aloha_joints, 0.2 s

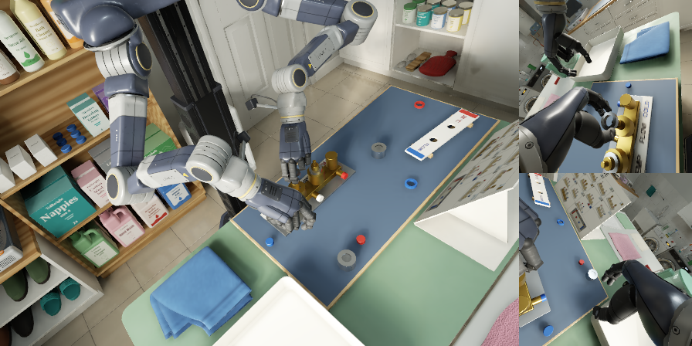R joints 46 48 -62 93 51 -76 -9, 542 -170 188, 0 0 -100, 82 57 0, 52, tips 15 13 124, 24 80 125, 6 80 126, -10 40 66, -21 39 60. L joints 28 65 -99 105 41 -57 38, 415 -39 145, 0 0 -100, -66 75 0, 30, tips 15 -24 124, 25 -68 126, 6 -69 125, -10 -42 56, -22 -41 51. Torso joints 707. Base. Camera 894 -388 780, -62 33 -71, 64 74 -22
[0.486, 1.133, -1.734, 1.838, 0.721, -1.001, 0.668, 0.31, 0.015, -0.024, 0.124, 0.025, -0.068, 0.126, 0.006, -0.069, 0.125, -0.010, -0.042, 0.056, -0.022, -0.041, 0.051, 0.809, 0.835, -1.076, 1.618, 0.885, -1.325, -0.150, 0.54, 0.015, 0.013, 0.124, 0.024, 0.080, 0.125, 0.006, 0.080, 0.126, -0.010, 0.040, 0.066, -0.021, 0.039, 0.060, 0.707, 0.000, 0.000, 0.000]

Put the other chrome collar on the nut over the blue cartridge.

[0.490, 1.123, -1.742, 1.831, 0.711, -0.993, 0.666, 0.16, 0.018, -0.041, 0.120, 0.023, -0.058, 0.123, 0.006, -0.061, 0.122, -0.011, -0.042, 0.056, -0.022, -0.042, 0.050, 0.809, 0.836, -1.076, 1.618, 0.885, -1.325, -0.150, 0.54, 0.016, 0.013, 0.125, 0.024, 0.080, 0.125, 0.006, 0.080, 0.126, -0.010, 0.041, 0.066, -0.021, 0.039, 0.060, 0.707, 0.000, 0.000, 0.000]
